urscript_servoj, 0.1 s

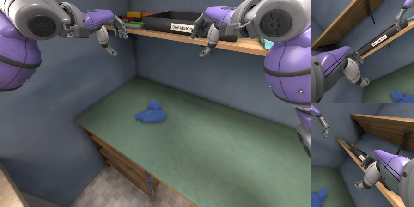R joints 70 34 -31 122 38 -84 34, 510 -94 520, 53 18 -83, 78 29 56, 55, tips 15 12 124, 21 82 125, 4 82 125, -13 83 122. L joints 72 55 -37 120 52 -65 34, 514 166 512, 53 -19 -83, -77 29 -56, 55, tips 15 -12 124, 21 -82 125, 4 -82 125, -13 -82 121. Torso joints 538. Base. Head 5 42. Camera 88 7 640, 74 7 -67, 9 -100 0
servoj([1.2276, 0.5853, -0.5326, 2.1211, 0.6673, -1.4612, 0.5847]) # right
rq_move(108) # right
set_thumb([0.015, 0.012, 0.124]) # right
set_index([0.021, 0.082, 0.125]) # right
set_middle([0.004, 0.082, 0.125]) # right
set_ring([-0.013, 0.083, 0.122]) # right
servoj([1.2643, 0.9530, -0.6388, 2.0968, 0.9094, -1.1423, 0.6021]) # left
rq_move(108) # left
set_thumb([0.015, -0.012, 0.124]) # left
set_index([0.021, -0.082, 0.125]) # left
set_middle([0.004, -0.082, 0.125]) # left
set_ring([-0.013, -0.082, 0.121]) # left
set_torso([0.538])
set_base([0.000, 0.000, 0.0000])
set_head([0.0877, 0.7337])

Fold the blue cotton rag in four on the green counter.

servoj([1.2290, 0.5230, -0.5919, 2.0115, 0.6905, -1.4217, 0.5292]) # right
set_ring([-0.013, 0.082, 0.122]) # right
servoj([1.2399, 0.9640, -0.6595, 1.9633, 1.0519, -1.0632, 0.4115]) # left
rq_move(107) # left
set_thumb([0.015, -0.011, 0.124]) # left
set_ring([-0.012, -0.082, 0.121]) # left
set_base([0.000, 0.000, -0.0001])
